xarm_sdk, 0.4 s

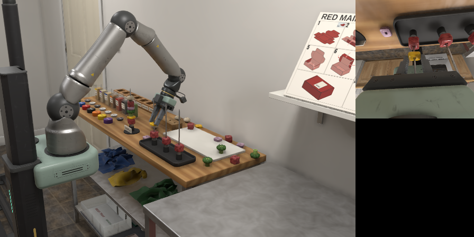R 440 13 996, -53 0 -85, 0 -100 0, 33. Base. Camera -403 -1340 1532, 55 77 -31, 81 -58 0
arm.set_servo_cartesian([440.3, 12.7, 996.0, 179.9, 32.3, -0.2])
arm.set_gripper_position(252)
base.move(0.0, 0.0, 0.0)

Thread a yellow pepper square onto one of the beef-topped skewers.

arm.set_servo_cartesian([440.6, 12.9, 969.4, 180.0, 32.0, -0.2])
arm.set_gripper_position(235)
